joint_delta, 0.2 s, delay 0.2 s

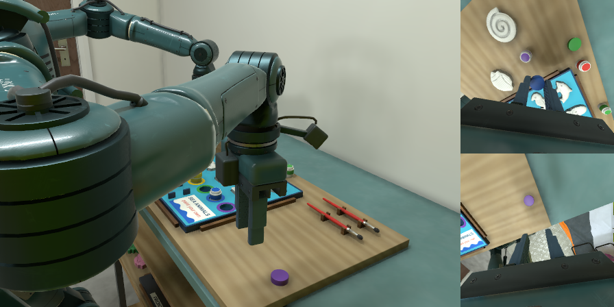R joints 105 97 -105 130 -91 91 48, 296 -392 135, 0 0 -100, -26 -96 0, 33. L joints 98 20 -111 74 102 -75 91, 542 102 96, 0 0 -100, 64 -77 0, 27. Torso joints 391. Base. Camera 3 -742 431, 55 75 -38, 81 -59 1

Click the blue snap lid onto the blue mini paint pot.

R501500501500501501500500 L514398500550508517645491 T499 B500500500
